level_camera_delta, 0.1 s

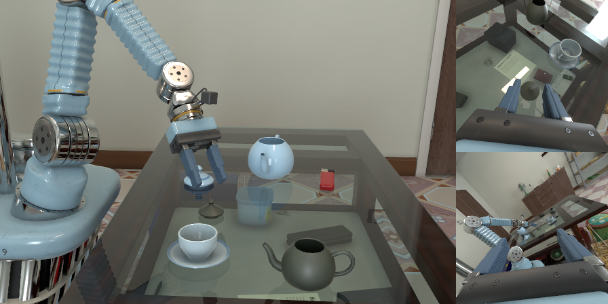R -697 114 742, 100 7 5, 2 42 -91, 94. L -35 347 880, 34 73 -59, -87 0 -50, 44. Camera 419, 0 31 95, 100 -1 0

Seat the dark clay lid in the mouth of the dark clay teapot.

R500500500500500500500 L501504497501499499500
